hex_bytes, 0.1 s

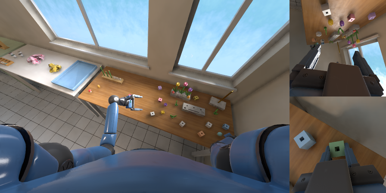R 768 927 170, 61 75 23, 36 0 -93, 37. L -36 698 400, 79 57 22, 0 -36 93, 94. Base. Head 0 56. Camera 1730, 0 83 56, 100 0 0

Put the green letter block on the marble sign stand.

85F7EA772800800800BE9800800800800800800000800800800800800
